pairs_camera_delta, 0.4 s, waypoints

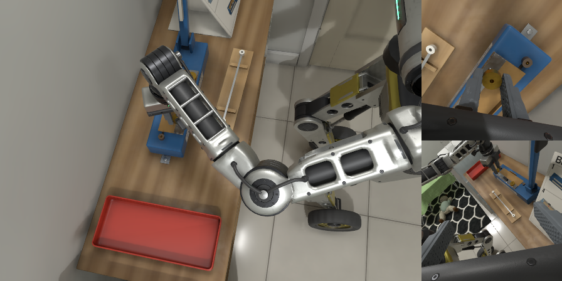R 166 -560 700, -38 90 22, -75 -44 49, 110. L -78 -54 844, 6 39 92, -98 20 -2, 25. Base. Camera 847, -6 -38 -92

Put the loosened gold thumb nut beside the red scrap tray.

R: position x=+0 y=+0 z=+0 | L: position x=-5 y=+30 z=-23 rotation rx=+2.1 ry=+13.3 rz=+32.2 grip=-4 | base forward=+0 left=+0 turn_left=+0.0
